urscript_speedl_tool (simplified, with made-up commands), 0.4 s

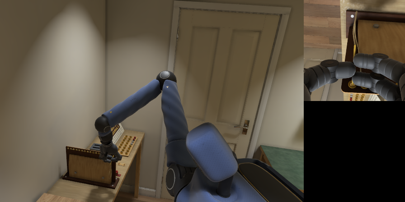R -199 861 1236, 7 91 41, -98 0 18, 0, tips 0 -10 159, 15 8 160, -15 8 160. Base. Camera 1073, 2 33 94, 100 -7 0

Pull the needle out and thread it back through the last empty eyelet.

speedl(in_tool([-0.011, 0.001, 0.017, 0.01, -0.49, 0.00]), a=5)
rq_move(255)
set_thumb([0.000, 0.005, -0.005])
set_index([0.000, -0.005, -0.005])
set_middle([0.000, -0.005, -0.002])
set_base([0.000, 0.000, 0.000])
